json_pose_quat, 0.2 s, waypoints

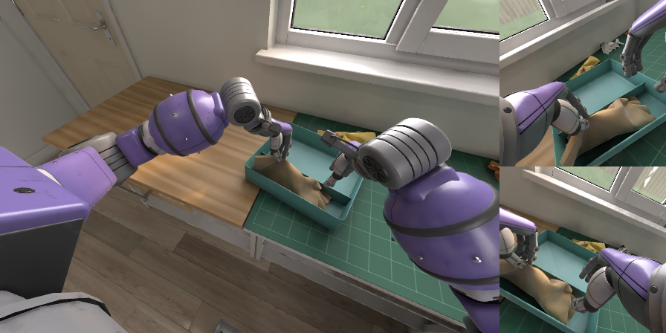R 494 -9 143, -1 21 -98, 99 -10 -3, 43, tips 15 17 125, 21 75 126, 4 76 126, -13 76 121. L 517 131 114, -10 -19 -98, -97 24 5, 0, tips 16 -41 124, 22 -53 125, 3 -49 125, -13 -47 122. Base. Head 28 50. Camera 155 36 508, 57 30 -77, 47 -88 0
{"right": {"position": [0.494, -0.009, 0.143], "rotation": [0.082, -0.740, -0.664, -0.066], "gripper": 0.043, "thumb": [0.015, 0.017, 0.125], "index": [0.021, 0.075, 0.126], "middle": [0.004, 0.076, 0.126], "ring": [-0.013, 0.076, 0.121]}, "left": {"position": [0.517, 0.131, 0.114], "rotation": [0.099, 0.615, -0.781, 0.046], "gripper": 0.000, "thumb": [0.016, -0.041, 0.124], "index": [0.022, -0.053, 0.125], "middle": [0.003, -0.049, 0.125], "ring": [-0.013, -0.047, 0.122]}, "base": [0.000, 0.000, 0.000], "head": [0.488, 0.873]}

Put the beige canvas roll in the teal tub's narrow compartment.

{"right": {"position": [0.493, -0.012, 0.143], "thumb": [0.015, 0.018, 0.125], "index": [0.021, 0.076, 0.126], "ring": [-0.013, 0.077, 0.121]}, "left": {"position": [0.517, 0.129, 0.107], "rotation": [0.103, 0.615, -0.781, 0.041], "thumb": [0.017, -0.056, 0.118], "index": [0.020, -0.044, 0.122], "middle": [0.004, -0.045, 0.122]}, "head": [0.486, 0.873]}
